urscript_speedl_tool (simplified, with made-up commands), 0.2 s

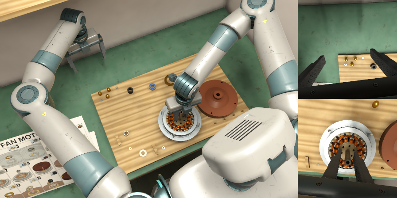R 107 1036 446, 0 100 0, 94 0 35, 34. L -284 951 668, 0 100 0, 87 0 50, 128. Base. Camera 1128, -2 89 45, 100 3 0

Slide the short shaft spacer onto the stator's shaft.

right: speedl(in_tool([0.002, -0.018, -0.141, 0.00, 0.00, 0.00]), a=5)
right: rq_move(188)
left: speedl(in_tool([0.000, 0.000, 0.000, 0.00, 0.00, 0.00]), a=5)
left: rq_move(0)
set_base([0.000, 0.000, 0.00])
